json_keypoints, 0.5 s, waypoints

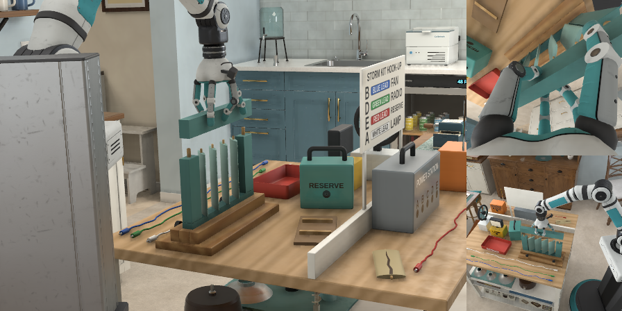R 570 -260 305, 0 -1 -100, 37 93 -1, 25, tips 0 -19 146, 89 -29 145, 11 18 146, -11 18 145, -90 -29 145. Base. Camera -1334 -474 620, 97 9 -21, 8 -100 -4
{"arm": {"points": [570.1, -259.3, 424.9, 561.6, -280.9, 305.1, 578.4, -239.2, 304.8], "thumb": [0.0, -19.3, 146.0], "index": [88.9, -29.1, 144.9], "middle": [11.0, 17.9, 145.5], "ring": [-11.3, 18.0, 145.3], "little": [-90.4, -29.4, 145.0]}, "base": [0.0, 0.0, 0.000]}

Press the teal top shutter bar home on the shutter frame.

{"arm": {"points": [575.6, -254.7, 403.9, 569.7, -269.1, 283.9, 581.4, -241.0, 283.9], "thumb": [0.0, 11.7, 123.7], "index": [88.6, -29.2, 144.8], "middle": [1.0, -8.1, 128.5], "ring": [-0.7, -6.9, 129.3], "little": [-89.9, -29.2, 145.2]}}
